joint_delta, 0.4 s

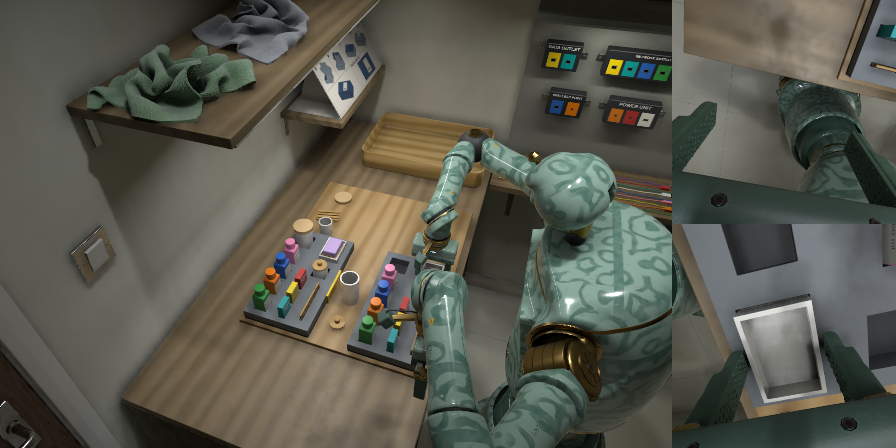R joints 104 38 -98 128 -124 101 -32, 387 -127 57, -1 0 -100, 100 0 -1, 66. L joints 145 70 -100 139 164 -122 112, 318 266 230, 0 0 -100, 0 -100 0, 110. Torso joints 237. Base. Camera 267 797 1058, 29 -68 -67, -93 -37 -3

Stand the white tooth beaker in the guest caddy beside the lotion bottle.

R533495524488537525483500 L500501500500500500500500 B500500500
